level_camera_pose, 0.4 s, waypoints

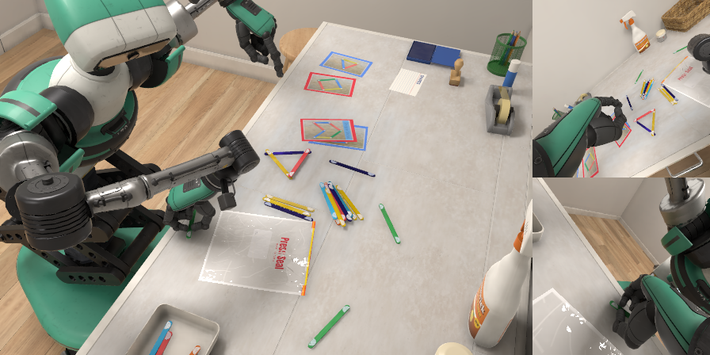R -142 812 724, 0 100 0, -100 0 -1, 0, tips 18 35 106, 19 55 108, 6 44 67, -10 41 60, -21 40 54. L -15 588 1000, 0 100 0, -92 0 39, 0, tips 32 -78 94, 29 -110 122, 6 -40 64, -10 -38 58, -22 -38 55. Camera 821, 1 68 74, 100 -2 0
R464703431500600500400500499000t500500500i500500500m500500500r500500500l500500500 L496647500500600500408500539000t500500500i500500500m500500500r500500500l500500500

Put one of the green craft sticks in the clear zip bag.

R470698430500600500407500537001t501502499i501497498r500501499l500501499 L496647500500600500408500538000m500500501r500499500l500500501
